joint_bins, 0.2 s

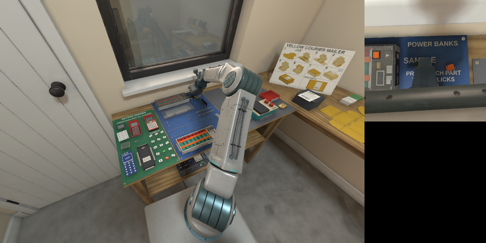R joints 45 49 34 78 -13 31 -26, 728 -248 29, 54 7 -84, 13 -99 1, 0. Torso joints 357. Base. Camera -4 122 586, 64 -25 -72, -37 -93 0

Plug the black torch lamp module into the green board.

132 122 130 134 130 129 127 0 128 128 128 128
